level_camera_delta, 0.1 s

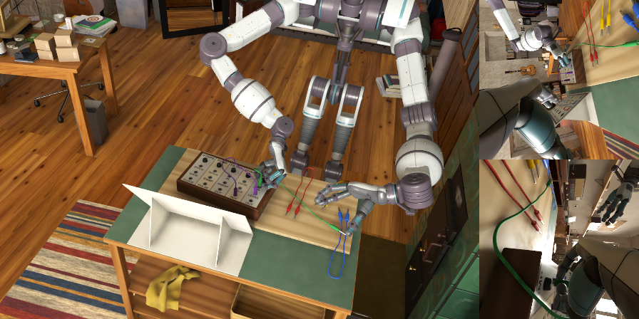R 127 1144 1177, -72 52 -47, 49 -10 -86, 0, tips 21 43 133, 29 69 137, 9 56 79. L 342 983 880, -75 53 -41, 48 -1 -88, 119, tips 21 14 152, 30 -130 154, 6 -130 154. Base. Camera 2044, 3 66 75, 100 -4 0

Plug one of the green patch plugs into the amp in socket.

R499514501500500500501t506520489i502480486m500499499 L500501499t500500500i500500500m500500500 B500500500
